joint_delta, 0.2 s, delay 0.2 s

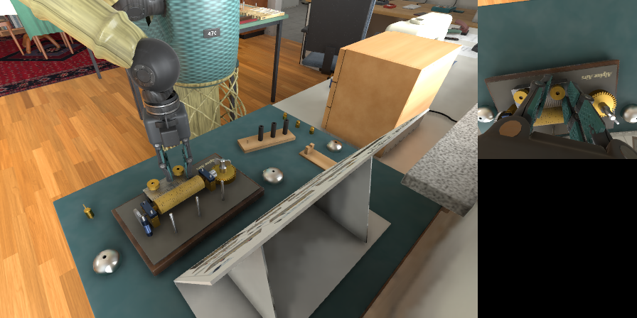R joints 135 45 27 121 -74 -52 -116, 623 -282 77, 1 1 -100, 18 98 1, 31. Torso joints 576. Base. Camera 1069 -358 470, -67 35 -65, 47 88 -1

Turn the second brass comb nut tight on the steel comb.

R482524531500482471375483 B500500500
